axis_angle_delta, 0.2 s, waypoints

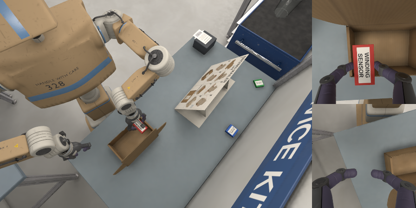R 354 -146 188, 0 0 -100, 4 100 0, 27, tips 0 -22 130, 0 21 131. L 369 159 131, 16 4 -99, 22 -98 -1, 39, tips 0 28 146, 0 -28 146. Base. Camera 619 123 1049, -31 18 -93, 53 85 -1

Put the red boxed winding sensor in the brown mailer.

right position: 0.0 0.0 0.0; gripper: 2.7; thumb: 0.0 0.0 0.0; index: 0.0 0.0 0.0
left position: 2.6 -5.5 -0.9; rotation: -0.86 -0.44 -0.26 0.4; gripper: 2.5; thumb: 0.0 -1.0 -0.3; index: 0.0 1.5 -0.4
base: 0.0 0.0 0.0
